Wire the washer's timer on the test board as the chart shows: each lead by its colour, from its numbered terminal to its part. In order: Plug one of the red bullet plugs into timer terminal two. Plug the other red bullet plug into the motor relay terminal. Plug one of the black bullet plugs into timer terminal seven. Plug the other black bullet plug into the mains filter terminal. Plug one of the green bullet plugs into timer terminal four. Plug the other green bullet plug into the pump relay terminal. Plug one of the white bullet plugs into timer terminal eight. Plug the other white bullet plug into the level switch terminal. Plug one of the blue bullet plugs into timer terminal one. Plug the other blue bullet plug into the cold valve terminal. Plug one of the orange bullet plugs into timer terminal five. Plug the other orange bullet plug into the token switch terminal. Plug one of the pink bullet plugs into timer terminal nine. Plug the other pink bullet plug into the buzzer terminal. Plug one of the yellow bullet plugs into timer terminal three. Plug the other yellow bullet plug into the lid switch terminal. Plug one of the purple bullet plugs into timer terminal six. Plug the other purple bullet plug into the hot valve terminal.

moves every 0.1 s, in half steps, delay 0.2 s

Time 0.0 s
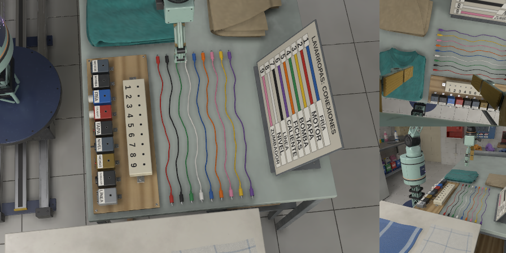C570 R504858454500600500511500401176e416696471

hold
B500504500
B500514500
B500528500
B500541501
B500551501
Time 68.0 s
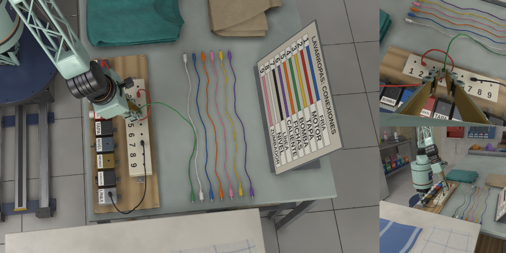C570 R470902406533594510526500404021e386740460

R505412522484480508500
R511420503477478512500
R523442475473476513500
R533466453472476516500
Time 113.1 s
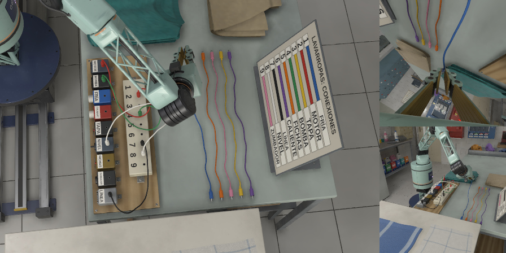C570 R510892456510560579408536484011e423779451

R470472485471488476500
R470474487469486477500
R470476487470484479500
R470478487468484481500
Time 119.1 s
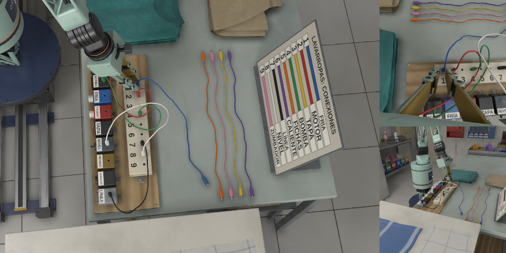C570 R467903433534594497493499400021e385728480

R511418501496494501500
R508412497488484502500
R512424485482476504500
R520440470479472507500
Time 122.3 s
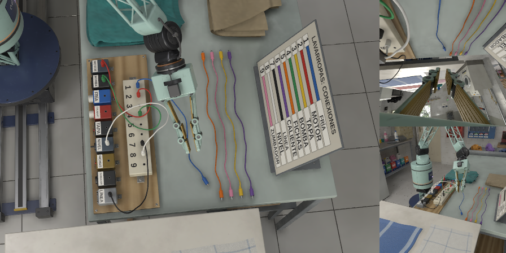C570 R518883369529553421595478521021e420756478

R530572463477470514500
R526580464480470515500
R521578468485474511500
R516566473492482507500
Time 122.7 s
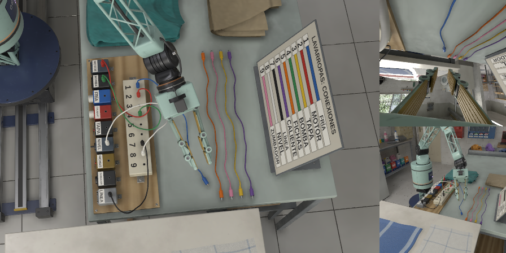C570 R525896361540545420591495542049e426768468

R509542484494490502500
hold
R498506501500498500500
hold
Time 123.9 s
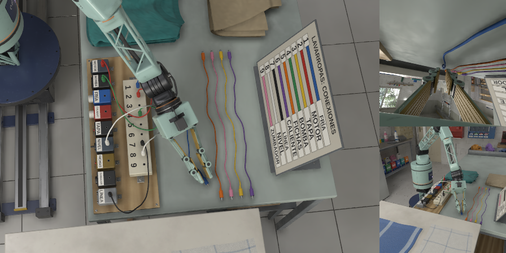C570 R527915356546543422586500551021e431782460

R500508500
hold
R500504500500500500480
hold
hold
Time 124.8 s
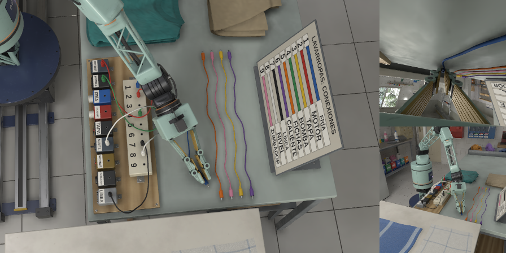C570 R527917356546542422586500551012e432784459

R494472506504504499500
R486442515506508498500
R472422530510518499500
R459420541514528497500
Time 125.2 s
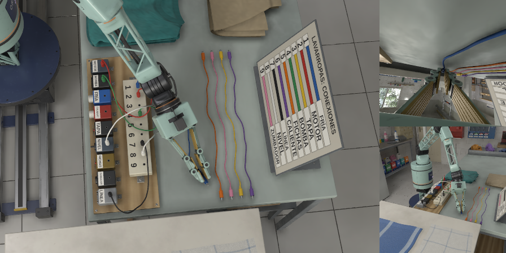C570 R525911358545543422587498549012e430779461

R451426548518534496500
R451436548519534494500
R454444545521534493500
R455452542523534492500
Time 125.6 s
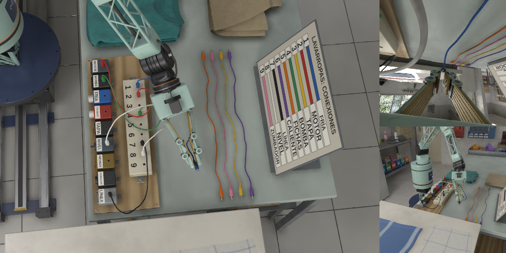C570 R516896367532550419595489531012e424763473

R456458540527532491500
R456464538527530491500
R457470535527528491500
R457474535528528489500
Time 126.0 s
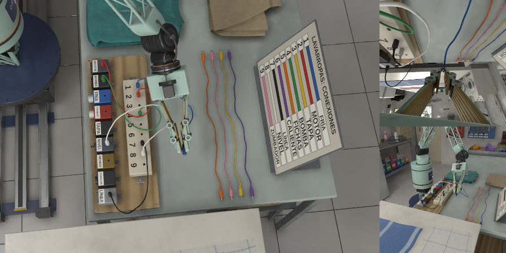C570 R508888375520559422597480510012e420754479

R458478533528528489500
R458480531530526488500
R460484530530524488500
R459484528529524486500
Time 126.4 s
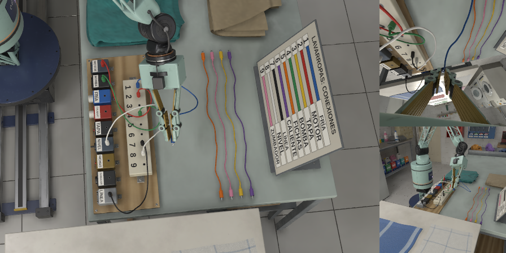C570 R499882383512573432594471484012e410744484

R459488528529524486500
R459490528531524485500
R456490527531524485500
R458490527531524485500
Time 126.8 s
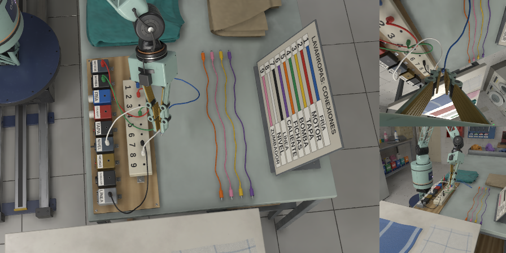C570 R490879389510583445586465463012e402737484

R458492527528522484500
R458492525528522484500
R456490525528524484500
R456492525530524484500
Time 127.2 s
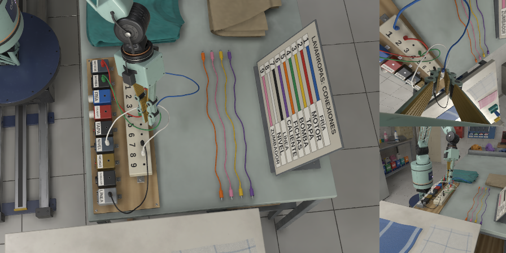C570 R481877395513591460574465443012e392731483

R454492528530524484500
R454492528528524482500
R454492528528524482500
R453492528526524483500
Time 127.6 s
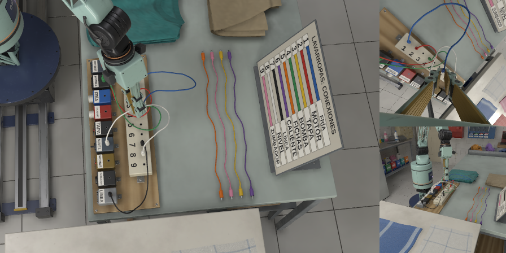C570 R472876400519595475558469425012e382726482

R451494529526524483500
R449494532526524483500
R450496534527526485500
R448496534525526485500
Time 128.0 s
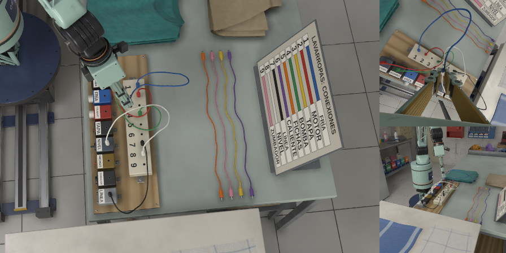C570 R463875406527595485542474413012e374722482

R445500537525526485500
R441502539523528486500
R440510541523528488500
R441518543524526490500
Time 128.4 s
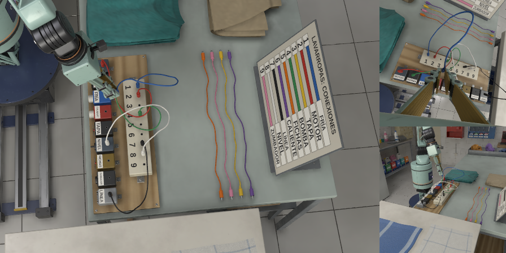C570 R450874415537593495519487403012e361716484

R448526539519520494500
R458528533514514497500
R477520520509508501500
hold
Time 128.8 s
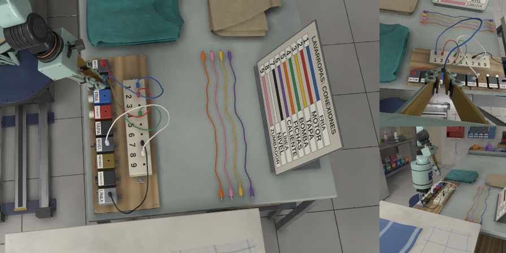C570 R440879423543590500503499400012e355714485

hold
hold
hold
hold
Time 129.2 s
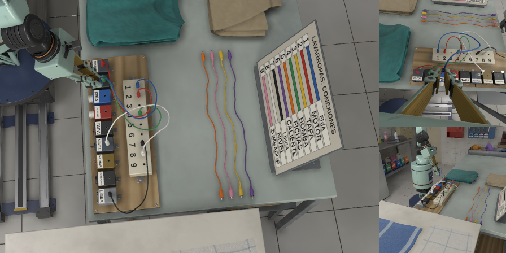C570 R439880424542591502502501400012e355715484

hold
hold
hold
R500530500
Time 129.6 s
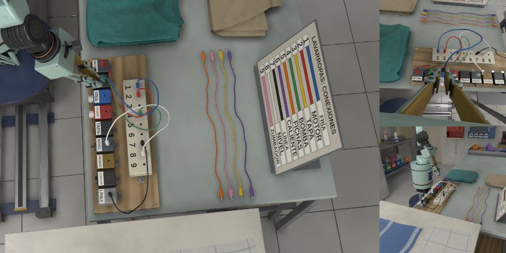C570 R439880424542591501502501400012e355715484

R500558500
R502574499
R499566503
R500556500
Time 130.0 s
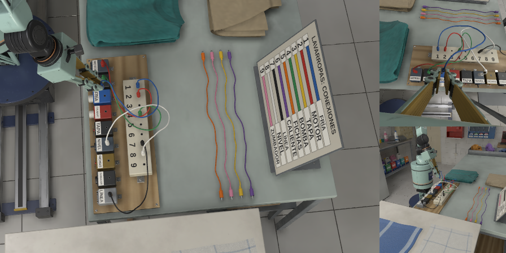C570 R439888424542591502502501400012e358717481

R500544500
R498530501
R500524500
R500520500
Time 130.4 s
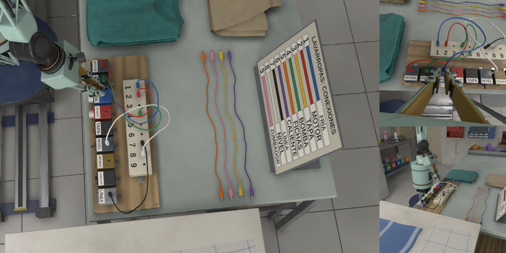C570 R439899424542591502502501400012e364723472

R500518500
R500516500498500501500
R500518500
R500522500
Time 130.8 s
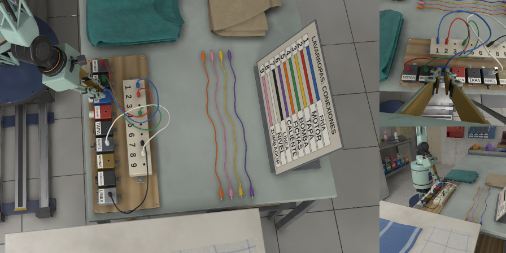C570 R439902424543590501502501400012e366724470

R500526500
R500524500
hold
R499510498
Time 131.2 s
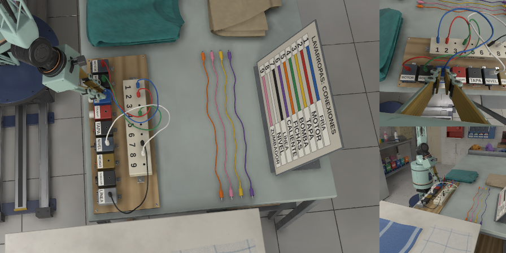C570 R439904424544590501502500400012e367725469

R500504500
R500502500
hold
hold
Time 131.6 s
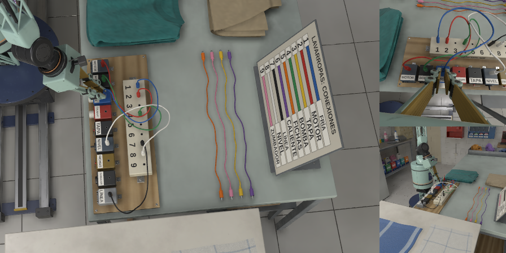C570 R439904424542591501502500400012e367725469

R499502498501500502510
R499502498500500500508
hold
hold
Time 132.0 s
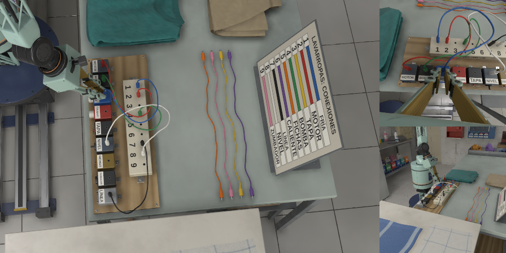C570 R439904424542591501502501400022e367725469

R500494500
R506466500
R511434501502502499500
R509416503508510497500
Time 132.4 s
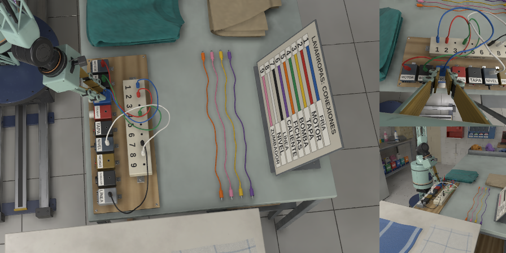C570 R439902424543590501502500400020e366724471

R508418506513518496500
R521438512521522493500
R536462520529522492500
R551486525534522495500
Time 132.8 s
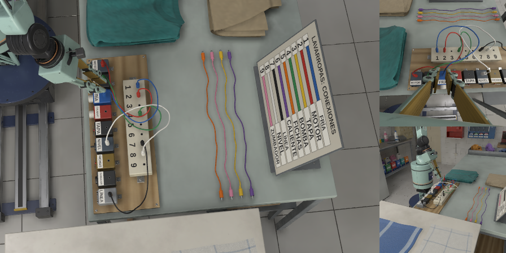C570 R442885425545589504491509401020e359717480

R556494528537520496500
R556500530535520499500
R551502527536520501500
R549498528536518501500
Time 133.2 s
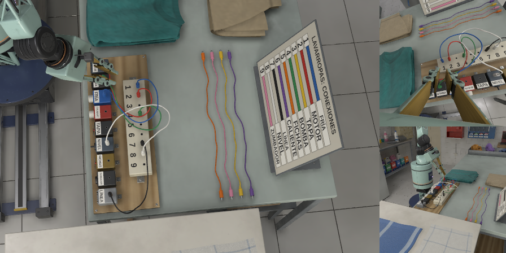C570 R451883430548586516477529407020e362720477

R548500524536518501500
R548500524537518503500
R547500522535518505500
R547498520536518507500
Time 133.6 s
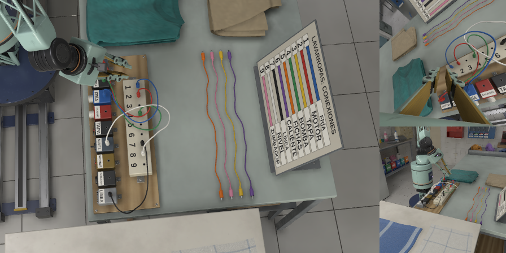C570 R462883435549582530464550421020e369725471

R546498523536516507500
R545498521537516509500
R545498521535516511500
R545498521535514511500
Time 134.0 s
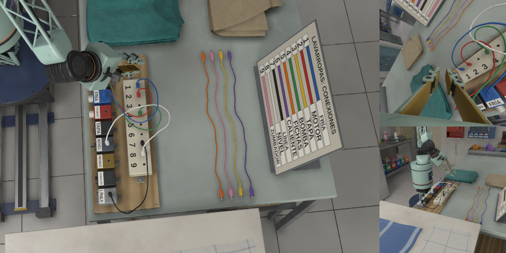C570 R471883440548576544451564441020e377731465

R547498520534514514500
R547500520535514516500
R547498520535512516500
R548500518533510516500
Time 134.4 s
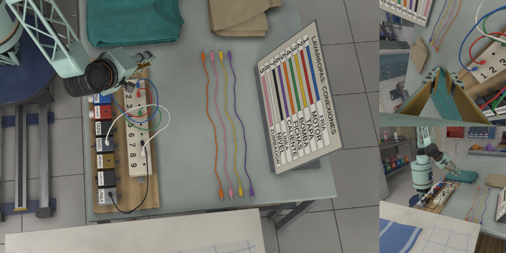C570 R481882444545569556438570464020e385739459

R549500520534510518500
R551500521532510521500
R553502520532508521500
R553504520531506523500
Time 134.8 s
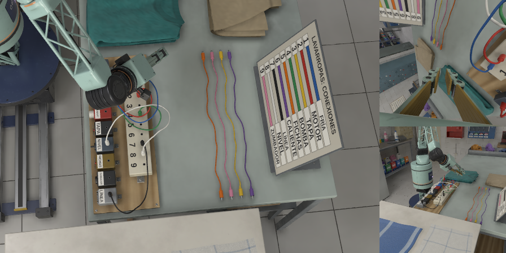C570 R493881449539560570424564487020e397752453

R553510520531506523500
R554514522530504526500
R553520520528502527500
R555528520527502529500
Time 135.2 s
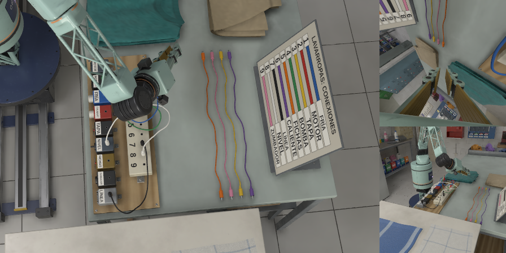C570 R504883453530552580413549501020e410767448

R556534521525502530500
R556544521523500530500
R553550520523498530528
R551560519521498531500
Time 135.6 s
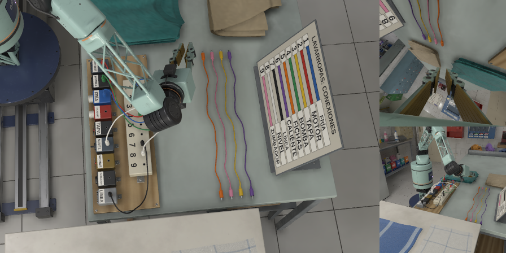C570 R515889457518544588404526507020e424787446

R548566518518498530500
R542566518514498523500
R534558514509500516500
R520536510
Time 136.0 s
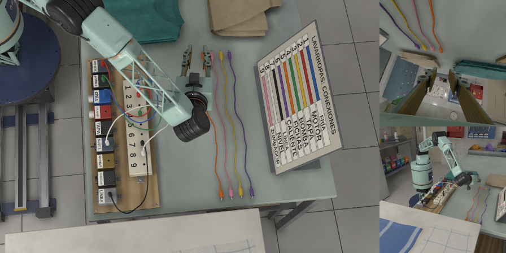C570 R524900460507537593400505505047e435808444

R508514506503502501500
hold
hold
R509516501501494497473
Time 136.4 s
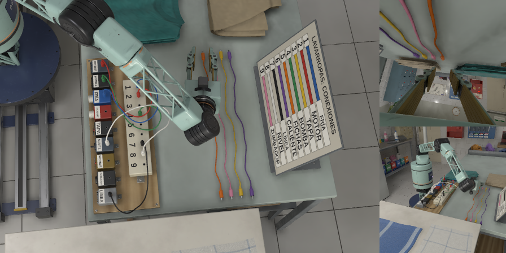C570 R527906462504535594400499504048e440822444

R516532505501486497500
R515544508502486499500
R504536505502494499500
R501532502
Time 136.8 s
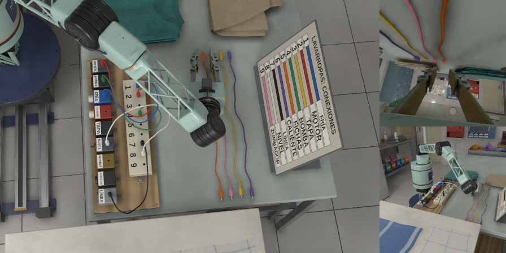C570 R529911462497535594400500497026e444833445

R500526500
R502516499
R502508499
hold
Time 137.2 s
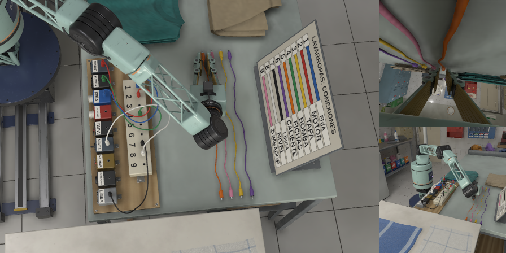C570 R529917462497534594400500497021e444838445

hold
hold
R500500500500500500479
hold
hold
